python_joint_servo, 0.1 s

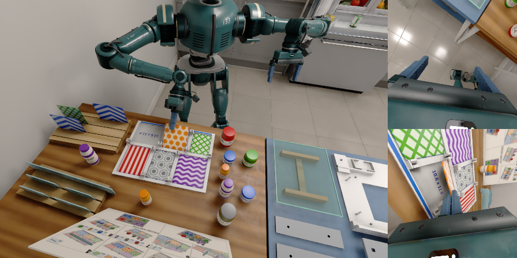R joints 87 50 -103 125 -148 86 12, 495 -217 71, 70 -23 -68, 64 -21 74, 1. L joints 95 79 -73 135 92 -95 57, 356 292 185, 30 0 -95, 1 -100 0, 110. Torso joints 365. Base. Camera 1016 -211 710, -61 10 -78, 12 99 3
right.servo_j([1.519, 0.864, -1.801, 2.190, -2.583, 1.501, 0.212])
right.gripper.move(0.001)
left.servo_j([1.650, 1.373, -1.266, 2.362, 1.602, -1.663, 0.990])
left.gripper.move(0.110)
torso.move(0.365)
base.move(0.000, 0.000, 0.000)

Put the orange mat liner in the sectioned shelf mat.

right.gripper.move(0.041)
